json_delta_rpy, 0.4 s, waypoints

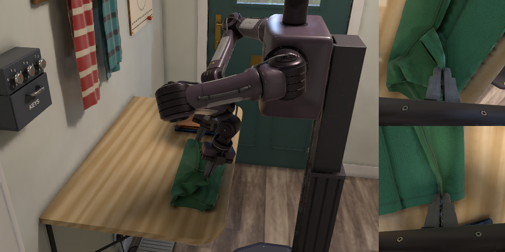R 374 -196 35, 34 -1 -94, 94 0 34, 2. L 293 93 59, 32 0 -95, -89 -36 -29, 2. Base. Camera 146 1223 861, 16 -87 -47, -98 -18 0

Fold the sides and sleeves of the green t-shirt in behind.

{"right": {"position": {"x": 0.1, "y": -0.2, "z": 0.1}, "rotation": {"roll": 0.4, "pitch": 0.5, "yaw": 0.0}}, "left": {"position": {"x": 15.4, "y": -0.1, "z": 13.6}, "rotation": {"roll": 0.4, "pitch": 0.6, "yaw": -0.6}}, "base": {"forward": -0.1, "left": -0.2, "turn_left": 0.0}}
